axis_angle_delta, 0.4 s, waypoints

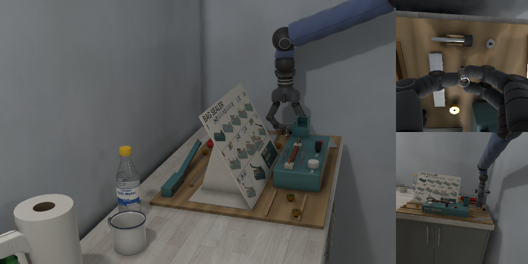R 848 -559 52, -6 -1 -100, -97 -24 6, 6, tips 0 -16 158, 15 13 160, -15 13 160. Base. Camera 119 1112 657, 54 -78 -32, -83 -56 -3

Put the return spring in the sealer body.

position: -3.5 5.1 12.6; rotation: 0.36 0.93 0.08 0.1; gripper: 0.0; thumb: 0.0 0.4 -0.2; index: 0.0 -0.3 -0.2; middle: 0.0 -0.3 -0.1
base: 0.0 0.0 0.0
